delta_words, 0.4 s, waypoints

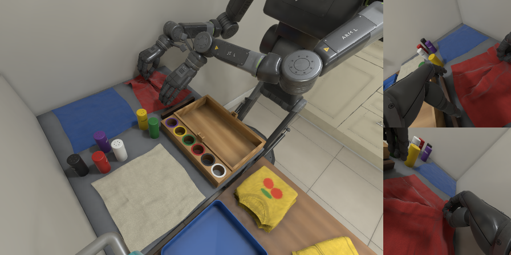R -152 569 738, -21 96 -17, -73 -27 -62, 0, tips 18 53 119, 22 60 126, 4 54 124, -13 53 122, -28 54 109. L -28 533 596, -9 99 11, 76 0 65, 96, tips 15 13 123, 21 -106 124, 4 -106 125, -12 -107 122, -28 -104 102. Base. Camera 608, 6 78 62, 100 -8 0

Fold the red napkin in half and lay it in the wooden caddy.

Rt502517490i498481492m501494497r500500500l500500500 L right 0t500500500i500500500m501500500r499499500l500500500 B500500500
